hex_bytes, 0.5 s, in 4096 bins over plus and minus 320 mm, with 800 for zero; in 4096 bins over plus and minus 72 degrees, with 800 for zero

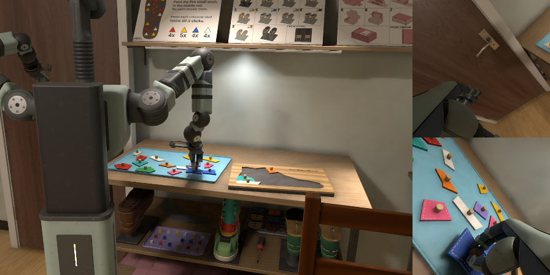R -42 540 1482, 0 100 -1, 20 1 98, 8, tips 12 26 104, 20 47 105, 5 47 105, -9 34 53. L -697 248 1570, 0 100 0, 2 0 -100, 81, tips 13 10 103, 18 -89 104, 3 -89 105, -11 -90 102. Base. Camera 1364, 0 26 96, 100 -2 0

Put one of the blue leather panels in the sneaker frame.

7AA875762801801862EDD800800800800800800800800800800800800800800800800800800000800800800800800800800800800800800800800800800
